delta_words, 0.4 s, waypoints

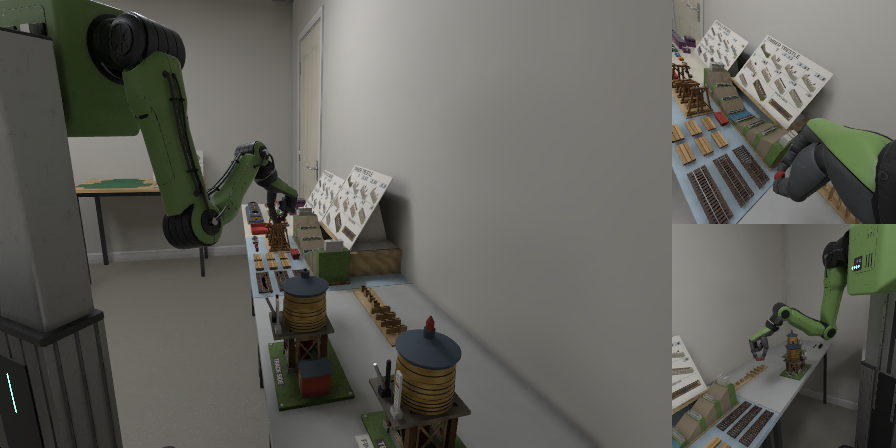R -159 270 1064, -8 99 12, 78 -2 63, 3, tips 14 32 125, 17 56 126, 6 44 68, -10 41 60. Base. Camera 524, 1 26 97, 100 -3 0

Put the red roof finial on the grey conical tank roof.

R close 3t501505499i501494498m500500500r500499499 B500500381
